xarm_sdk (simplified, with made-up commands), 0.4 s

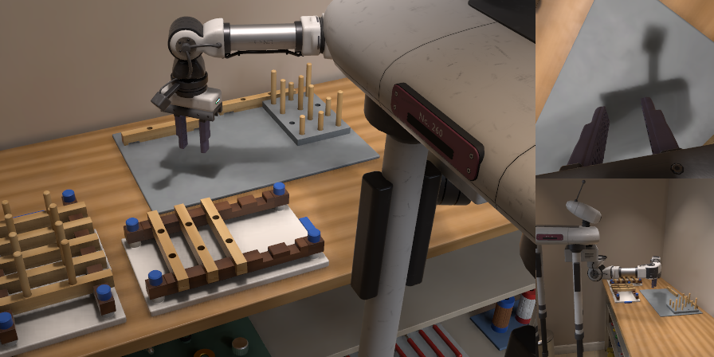R 735 213 83, 0 0 -100, 69 72 0, 36. Base. Camera -467 563 855, 76 -32 -57, -39 -92 0
arm.set_servo_cartesian([734.5, 212.6, 82.7, -179.9, -0.1, 136.1])
arm.set_gripper_position(278)
base.move(0.0, 0.0, 0.0)

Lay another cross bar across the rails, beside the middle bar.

arm.set_servo_cartesian([795.5, 200.8, 78.0, -180.0, 0.2, 118.9])
base.move(-0.1, 0.0, 0.0)
